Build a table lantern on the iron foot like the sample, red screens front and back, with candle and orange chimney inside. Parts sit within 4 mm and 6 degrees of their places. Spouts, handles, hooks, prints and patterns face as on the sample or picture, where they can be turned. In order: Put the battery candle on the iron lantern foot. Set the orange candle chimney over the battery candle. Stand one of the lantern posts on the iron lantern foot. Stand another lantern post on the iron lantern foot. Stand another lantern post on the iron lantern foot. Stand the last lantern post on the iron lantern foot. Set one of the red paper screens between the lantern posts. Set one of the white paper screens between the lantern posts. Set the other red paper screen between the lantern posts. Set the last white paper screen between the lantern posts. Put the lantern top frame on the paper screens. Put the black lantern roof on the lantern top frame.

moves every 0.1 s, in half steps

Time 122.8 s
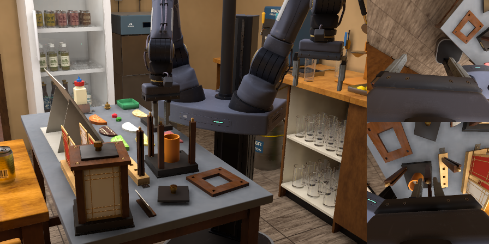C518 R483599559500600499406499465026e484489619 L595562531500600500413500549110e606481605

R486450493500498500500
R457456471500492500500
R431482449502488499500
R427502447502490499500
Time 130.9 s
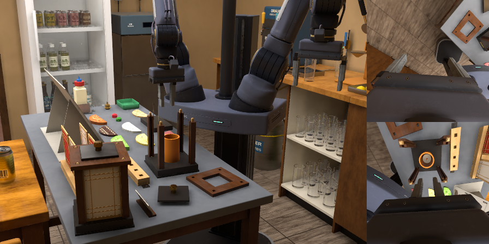C518 R485591583501600500407501463026e480479643 L595562531500600500413500549110e606481605

R415504438502496499500
R418506439
R416510437500498500500
R416514437500496500500
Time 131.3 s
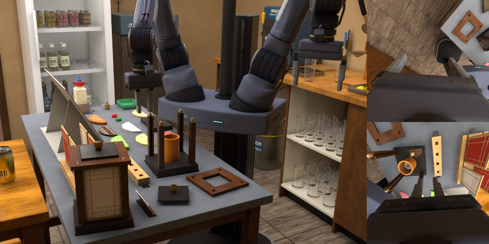C518 R467593570502600501408502461026e474484631 L595562531500600500413500549110e606481605

R419514438
R419516438499496498500
R419516438
R416516437500498500500
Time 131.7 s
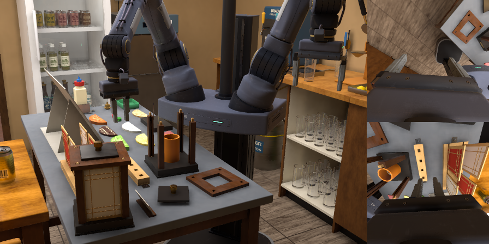C518 R449596556503600501409503459026e466493620 L595562531500600500413500549110e606481605

R416514437500496500500
R421516441
R431516449499498498500
R449514462
